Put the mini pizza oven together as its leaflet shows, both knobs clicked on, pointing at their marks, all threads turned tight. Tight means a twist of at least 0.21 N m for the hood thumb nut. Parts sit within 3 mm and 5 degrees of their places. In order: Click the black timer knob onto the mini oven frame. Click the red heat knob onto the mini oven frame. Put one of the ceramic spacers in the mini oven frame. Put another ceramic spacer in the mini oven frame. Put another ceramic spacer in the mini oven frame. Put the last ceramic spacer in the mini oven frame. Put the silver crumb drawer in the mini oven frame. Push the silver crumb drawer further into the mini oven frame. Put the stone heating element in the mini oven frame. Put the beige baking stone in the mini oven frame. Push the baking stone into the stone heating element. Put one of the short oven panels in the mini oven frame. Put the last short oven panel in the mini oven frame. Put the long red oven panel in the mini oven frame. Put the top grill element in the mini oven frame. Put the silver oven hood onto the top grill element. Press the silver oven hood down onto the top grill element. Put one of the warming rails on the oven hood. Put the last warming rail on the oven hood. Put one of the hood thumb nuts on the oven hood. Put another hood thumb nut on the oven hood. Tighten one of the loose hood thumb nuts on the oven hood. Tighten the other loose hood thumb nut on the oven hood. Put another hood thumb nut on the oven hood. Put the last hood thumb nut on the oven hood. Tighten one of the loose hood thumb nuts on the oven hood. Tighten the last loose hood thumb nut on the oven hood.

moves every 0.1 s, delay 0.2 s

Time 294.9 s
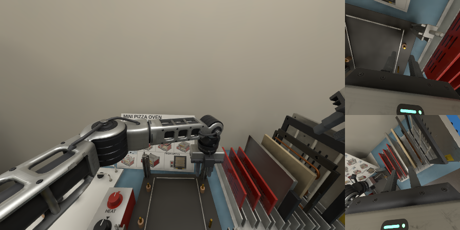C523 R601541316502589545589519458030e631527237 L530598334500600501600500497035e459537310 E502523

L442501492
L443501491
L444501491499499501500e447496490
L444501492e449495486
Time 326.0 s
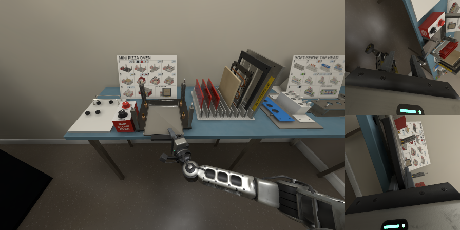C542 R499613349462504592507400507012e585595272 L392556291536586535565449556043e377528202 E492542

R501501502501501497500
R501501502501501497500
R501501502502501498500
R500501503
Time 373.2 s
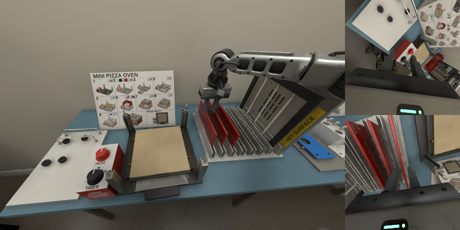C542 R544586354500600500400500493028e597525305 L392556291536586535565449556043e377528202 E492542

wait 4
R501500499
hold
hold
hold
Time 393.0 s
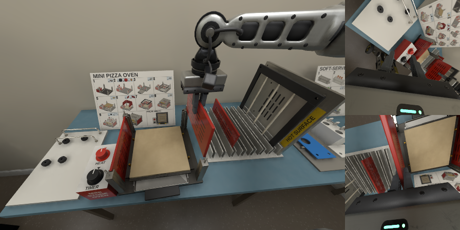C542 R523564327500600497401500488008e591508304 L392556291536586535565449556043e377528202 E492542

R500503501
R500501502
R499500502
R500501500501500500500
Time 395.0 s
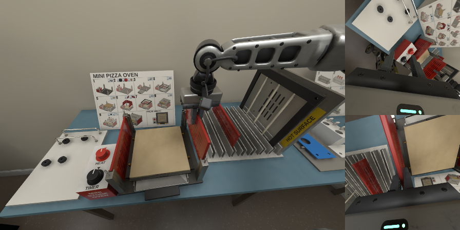C542 R523579327500600500401500488008e592514306 L392556291536586535565449556043e377528202 E492542

R500530499e497511504
R500529500e496510504
R500523500
R500517499
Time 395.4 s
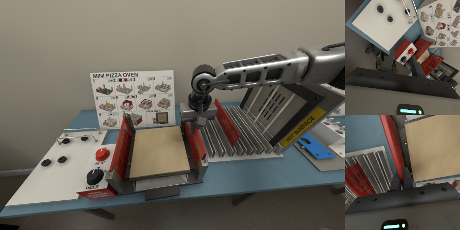C542 R523593327500600500401500488008e591519308 L392556291536586535565449557043e377528202 E492542

R500510500
R500507500500500500520
hold
hold
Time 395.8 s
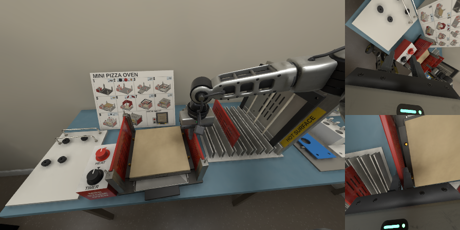C542 R523598327500600500401500488008e590522309 L392556291536586535565449556043e377528202 E492542

hold
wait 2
R500494500
R500485500
R501472500
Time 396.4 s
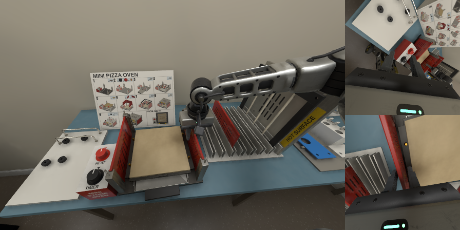C542 R523598326500600500401500488028e590522309 L392556291536586535565449556043e377528202 E492542

R504464502
R513467509
R524476516500501500500
R536488524
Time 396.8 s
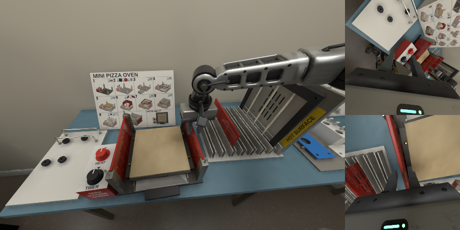C542 R525586327500600501401500488028e594517306 L392556291536586535565449556043e377528202 E492542

R544496531500502500500e523502485
R548500532e520503486
R547500532500502499500
R546501531500502499500
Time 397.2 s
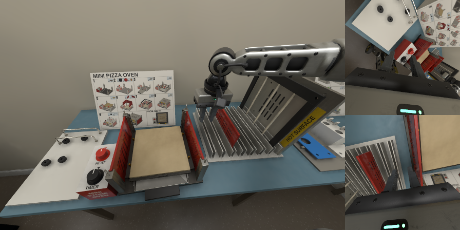C542 R541582338499600500401499490028e603518299 L392556291536586536565449556043e377528202 E492542

R544502530
R536506524500501500500
R526510517
R514511510
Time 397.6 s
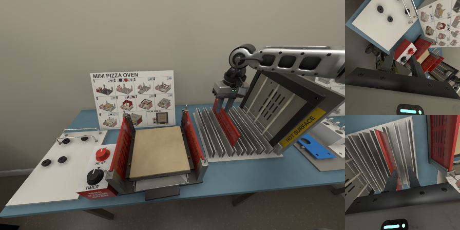C542 R562583352500600500400500492028e607521296 L392556291536586535565449556043e377528202 E492542

R505510504
R500506501
hold
R499500500500501500500
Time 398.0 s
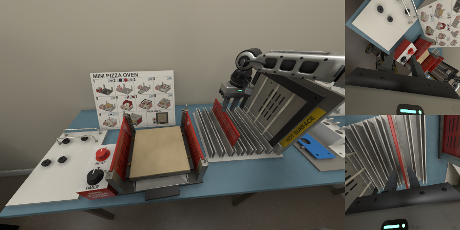C542 R566587355500600500400500492028e608523296 L392556291536586535565449556043e377528202 E492542

hold
hold
R501503499
R501508499
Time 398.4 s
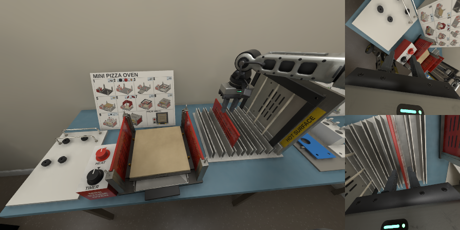C542 R565587355500600500400500493028e607523297 L392556291536586535565449556043e377528202 E492542

R501517499
R500524500
R500527500
R500525500e497507504
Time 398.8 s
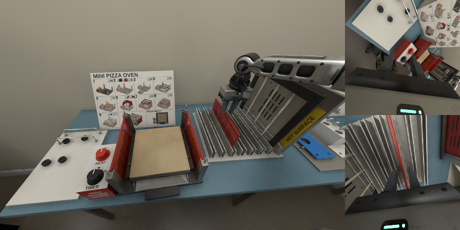C542 R566592354500600500400500493028e607525297 L392556291536586535565449556043e377528202 E492542

R500518500e498503502
R501510500
hold
hold
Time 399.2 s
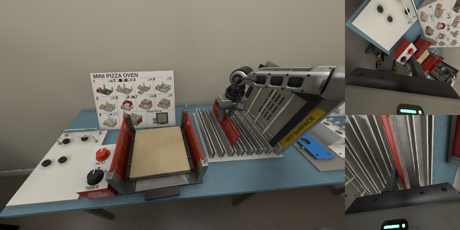C542 R566601354500600500400500493028e607527298 L392556291536586535565449557043e377528202 E492542

R500500500500500500472
hold
hold
hold
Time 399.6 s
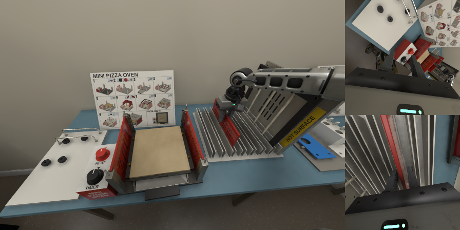C542 R566601354500600500400500493008e607527298 L392556291536586535565449556043e377528202 E492542

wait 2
R500494500
R500486500
R499472501
R498460500500501500500
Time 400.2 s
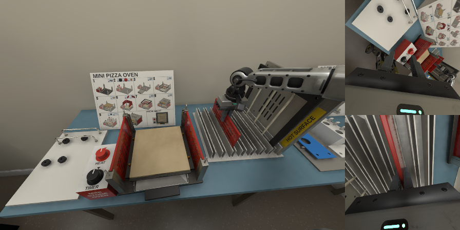C542 R566599354500600500400500493008e607526297 L392556291536586535565449557043e377528202 E492542

R492456500500505500500
R483457500500510500500
R472459500500516500500
R464459500500520500500
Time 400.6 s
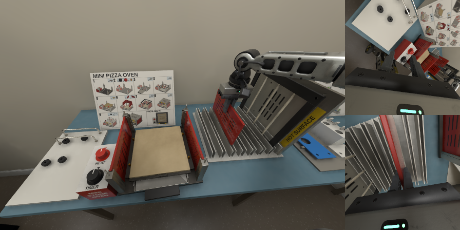C542 R561580354500600500400500504008e606520297 L392556291536586535565449556043e377528202 E492542

R460460500500522500500e475477512
R460460500500523500500e472476512
R460460500500524500500e471478511
R459461500500524500500e468479510
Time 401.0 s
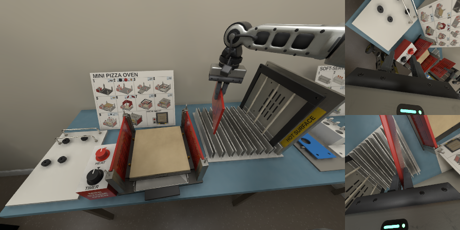C542 R546565354500600499405500533008e596511302 L392556291536586535565449557043e377528202 E492542

R458467499499523501500e467482509
R457474499500522501500e465484508
R453483500500522500500e462488508
R449491500500523500500e458492509
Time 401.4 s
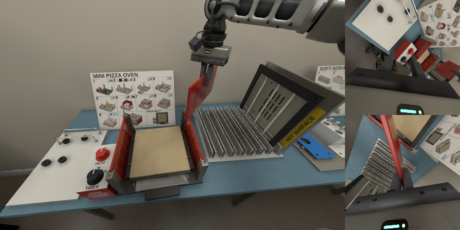C542 R526550354499600499425500566008e582503306 L392556291536586535565449557043e377528202 E492542

R445497500500523501500e455495508
R444500500500524501500e452498505
R445500500500524501500e450500503
R447501500500523500500
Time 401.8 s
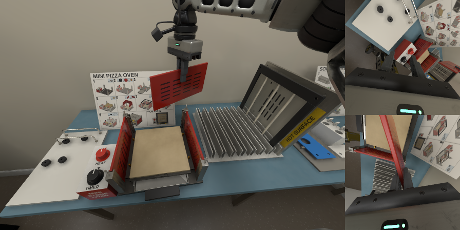C542 R505549354498600498449500586008e562501310 L392556291536586535565449557043e377528202 E492542

R457509500500521501500
R470519499500519501500
R485525500500514501500
R495526500500509500500
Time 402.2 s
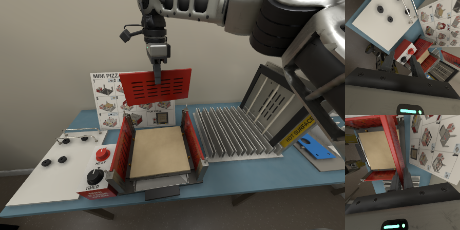C542 R486554355496600499479500598008e545504310 L392556291536586535565449556043e377528202 E492542

R500520500
R501512500
hold
hold
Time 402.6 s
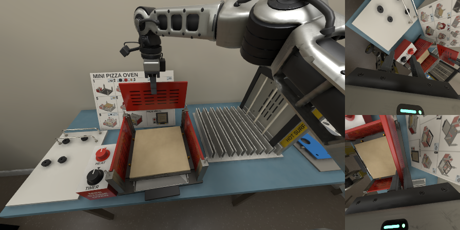C542 R485563355496600499487500599008e545508312 L392556291536586535565449557043e377528202 E492542

R500498500
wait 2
R499500499
R498500499
R497501500
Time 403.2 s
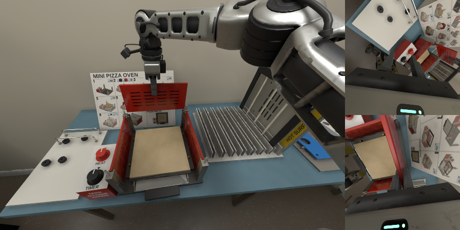C542 R485563355496600499487500599008e545508312 L392556291536586535565449557043e377528202 E492542

R498502500501501500500
R499503500
R500502500
R500502500
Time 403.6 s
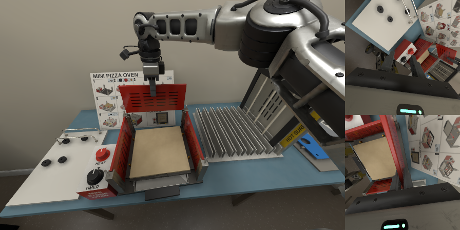C542 R484565355496600500488499599008e544508312 L392556291536586535565449556043e377528202 E492542

R500502500
R501502500
R503501500
R502501500
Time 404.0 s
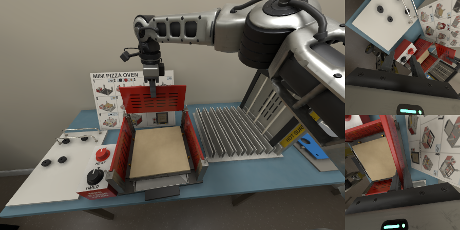C542 R484566355496600500488499599008e544509312 L392556291536586535565449556043e377528202 E492542

R500501500500500498500
R498503499500500497500
R497504499500500497500
R498504499
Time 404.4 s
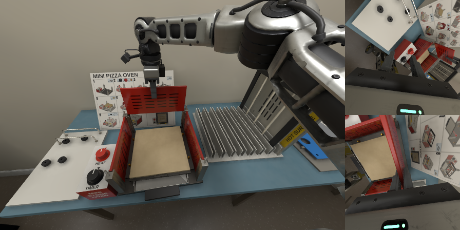C542 R484567355499600500488500599008e543509312 L392556291536586535565449557043e377528202 E492542

R499504499
R499504500500500500500
R499503500
hold
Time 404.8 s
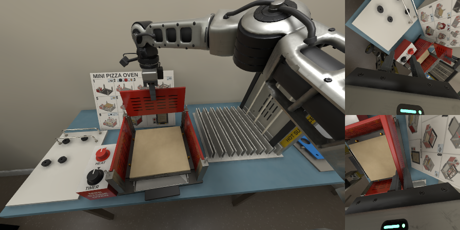C542 R483569355500600500488500599008e542511312 L392556291536586535565449556043e377528202 E492542

hold
hold
R500505499
R500513499
R500523500
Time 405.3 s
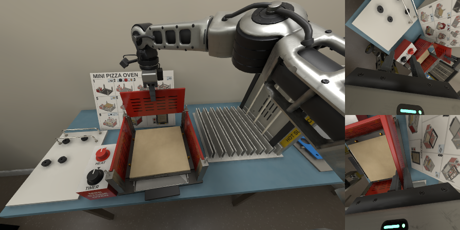C542 R483570355500600500488500599008e542511312 L392556291536586535565449556043e377528202 E492542

R500529500
R500531500
R500531500
R500530499
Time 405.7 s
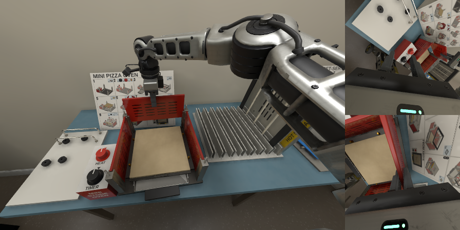C542 R483581355500600500488500599008e542517314 L392556291536586535565449556043e377528202 E492542

R500529499
R500523500
R500517500
R500510500
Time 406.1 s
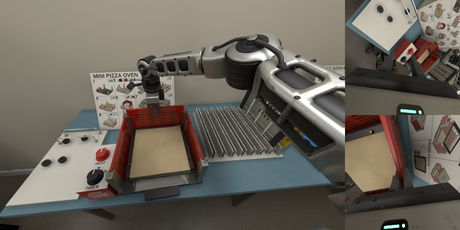C542 R483594355500600500488500599008e541523315 L392556291536586535565449557043e377528202 E492542

R500507500500500500520
hold
hold
hold
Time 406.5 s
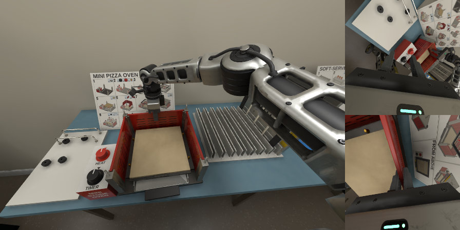C542 R483599355500600500488500599028e541525315 L392556291536586535565449556043e377528202 E492542

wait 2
R500493499
R500485499
R502473500
R507465500500498500500
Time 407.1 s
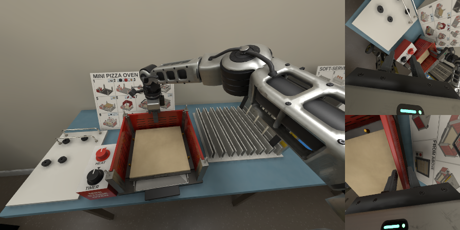C542 R483597354500600500488500599028e541524315 L392556291536586535565449556043e377528202 E492542

R519465500500494500500
R531470500501489499500
R542476501501486499500
R548479500500483499500
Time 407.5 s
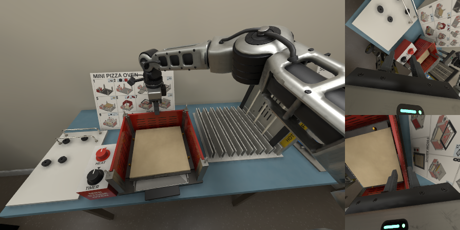C542 R489583355500600501482499598028e550515315 L392556291536586535565449556043e377528202 E492542

R551481500500482499500
R552481501501482499500e546487490
R553481501501482499500e545488487
R553481500500482499500
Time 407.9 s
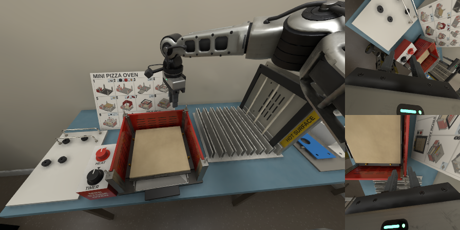C542 R509574355501600502458498591028e570508312 L392556291536586535565449556043e377528202 E492542

R552482500500482499500
R551482501500483499500
R552481501501483499500
R552481500501482499500
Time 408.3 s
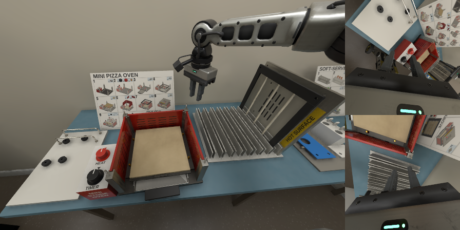C542 R532566355501600504435498576028e588506305 L392556291536586535565449556043e377528202 E492542

R552482500500482499500
R551482501500482499500
R551481501501482498500e524501479
R552481501501482498500e522500479
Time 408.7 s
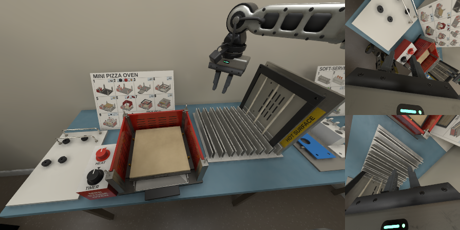C542 R555558355501600505417498556028e603508296 L392556291536586536565449556043e377528202 E492542

R553481500501482499500
R553481501501482499500
R551482501501482499500
R550482500501482499500
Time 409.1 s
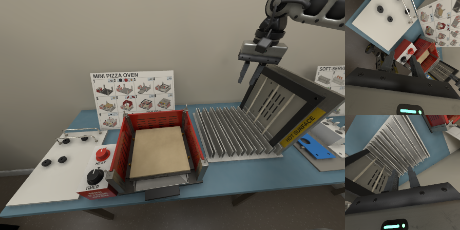C542 R577550355500600507405498532028e612509287 L392556291536586536565449556043e377528202 E492542

R551482500501482499500
R550483501500483498500
R540491501500486498500
R527500501501490499500
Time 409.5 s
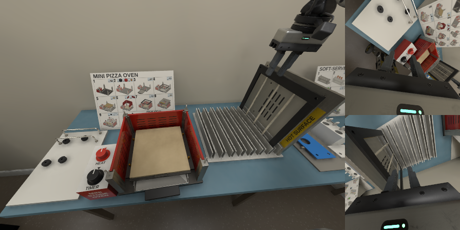C542 R600542355499600509400499506028e615510283 L392556291536586535565449556043e377528202 E492542

R515506501501495499500
R506507501500498500500
R501505501
hold
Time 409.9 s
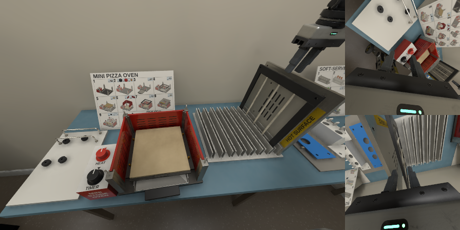C542 R610542355499600509400500493028e616512282 L392556291536586535565449556043e377528202 E492542

hold
hold
R499503501
R499508501500500499500
R499517501
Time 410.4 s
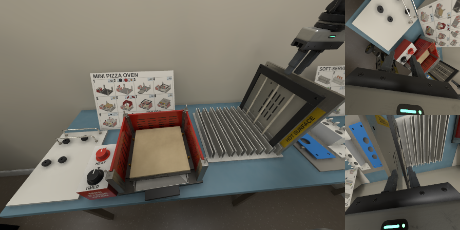C542 R610543355499600509400500493028e616512282 L392556291536586535565449556043e377528202 E492542

R500524501e504506497
R501529502e504507497
R500530503
R500529503
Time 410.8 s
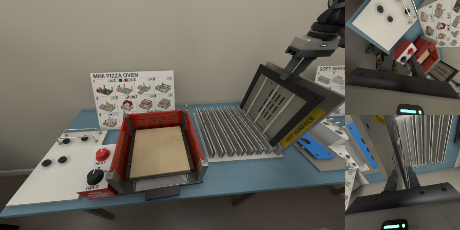C542 R610551356500600509400501493028e618514281 L392556291536586535565449556043e377528202 E492542

R500525502
R500517501
R499509500
R500504500
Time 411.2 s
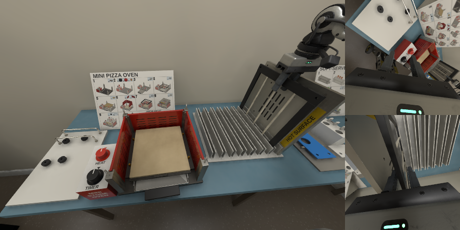C542 R610562357500600509400501493028e619518281 L392556291536586535565449556043e377528202 E492542

hold
hold
R500499500500501500472
hold
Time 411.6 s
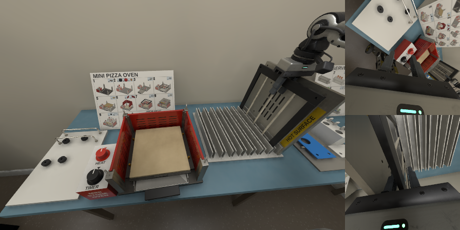C542 R610564357500600509400501493028e619518281 L392556291536586535565449556043e377528202 E492542

hold
hold
hold
hold
R500495500
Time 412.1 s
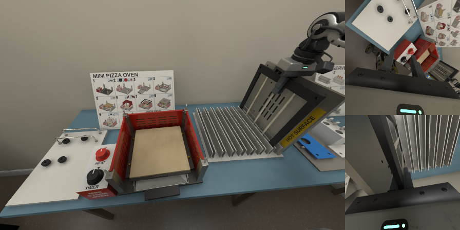C542 R610564357500600509400500493008e619518281 L392556291536586535565449556043e377528202 E492542

R500490500
R500479501
R499470500
R497463500501500501500
R494462499501500504500
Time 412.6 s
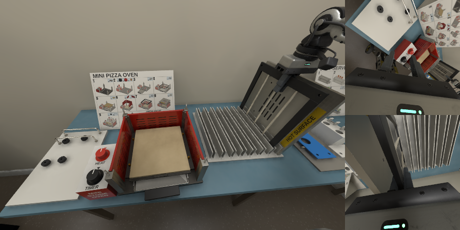C542 R610558357499600508400500494008e618516282 L391556291536586535565449557043e377528202 E492542

R486467498500500511500
R480474496499500517500
R474481494499499522500
R468485491499499526500e504502497
